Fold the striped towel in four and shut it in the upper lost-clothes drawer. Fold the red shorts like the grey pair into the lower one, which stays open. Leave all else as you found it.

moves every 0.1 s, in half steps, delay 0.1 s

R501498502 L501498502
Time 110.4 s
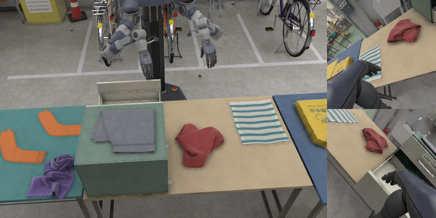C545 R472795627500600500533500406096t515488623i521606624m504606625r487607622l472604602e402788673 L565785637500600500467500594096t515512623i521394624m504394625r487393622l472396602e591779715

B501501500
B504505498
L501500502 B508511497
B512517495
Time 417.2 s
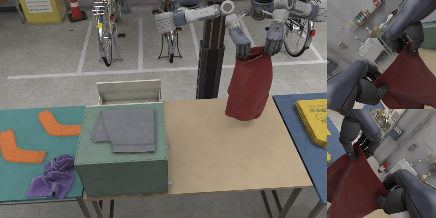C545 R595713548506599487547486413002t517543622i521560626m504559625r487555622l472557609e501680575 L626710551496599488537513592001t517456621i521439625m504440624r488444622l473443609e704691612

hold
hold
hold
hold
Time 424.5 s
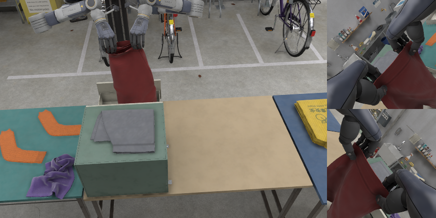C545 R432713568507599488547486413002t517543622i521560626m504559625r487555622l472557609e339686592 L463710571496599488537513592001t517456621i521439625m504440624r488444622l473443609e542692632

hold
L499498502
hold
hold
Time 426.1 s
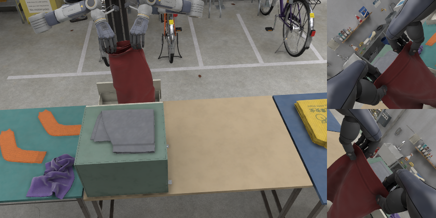C545 R432713568507599488547486413002t517543622i521560626m504559625r487555622l472557609e339686592 L463710571496599488537513592001t517456621i521439625m504440624r488444622l473443609e541692632

hold
hold
hold
hold
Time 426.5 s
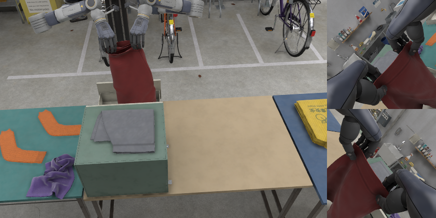C545 R432713568507599488547486413002t517543622i521560626m504559625r487555622l472557609e339686592 L463710571496599488537513592001t517456621i521439625m504440624r488444622l473443609e541692632

hold
hold
hold
hold
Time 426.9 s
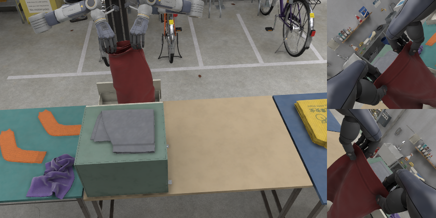C545 R432713568507599488547486413002t517543622i521560626m504559625r487555622l472557609e339686592 L463710571496599488537513592001t517456621i521439625m504440624r488444622l473443609e541692632

hold
R499502496 L499500498
R497504490 L499504490
R498508484 L499506482
R497510476 L497508476
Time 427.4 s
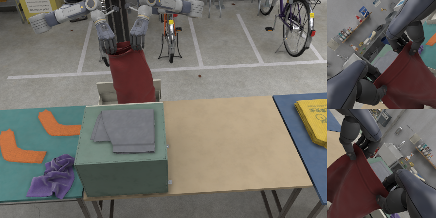C545 R432714567506599488547486413002t517543622i521560626m504559625r487555622l472557609e339687592 L463711569496599488537513592001t517456621i521439625m504440624r488444622l473443609e541692632

R496512472 L497512474
R496516472 L498514471498500501500
R496516472 L498514471
R497516474 L498514471
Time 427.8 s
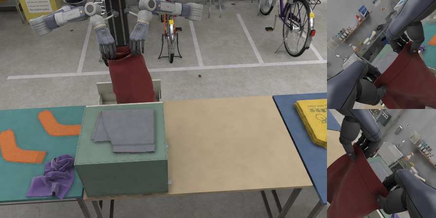C545 R432717560507599488547486413002t517543622i521560626m504559625r487555622l472557609e339690592 L463715562496599488537513592001t517456621i521439625m504440624r488444622l473443609e540694628

R497518474e498510499 L497516474e493504490
R497518474 L499516473
R497518474 L499516473
R497520474 L499520473499500502500
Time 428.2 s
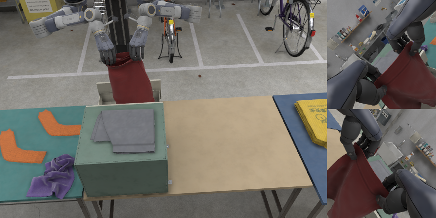C545 R431722553506599488547486413002t517543622i521560626m504559625r487555622l472557609e339693592 L462719555496599488537513592001t517456621i521439625m504440624r488444622l473443609e538696626

R498522471 L498520471
R498522471 L498520471
R498524471 L498522471
R497524474 L499524473
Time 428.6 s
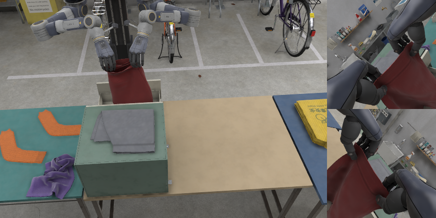C545 R431727546506599488547486413002t517543622i521560626m504559625r487555622l472557609e339697591 L462724548495599487537514592001t517456621i521439625m504440624r488444622l473443609e537699623

R498524478e501514498 L500524477
R497524482e502510499 L497524482
R497526490e500514500 L497526490e494512493
R496528499e496516501 L496528501
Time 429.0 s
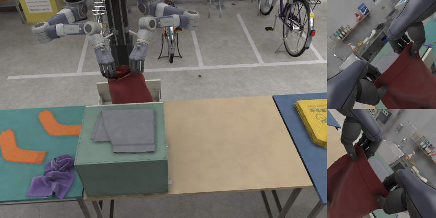C545 R431733541506599488547486413002t517543622i521560626m504559625r487555622l472557609e340699591 L462730543495599488537514592001t517456621i521439625m504440624r488444622l473443609e535703620

R494528510 L496526509
R493532521 L495530518
R494528522 L494526522
R492528525 L492528525e505510509
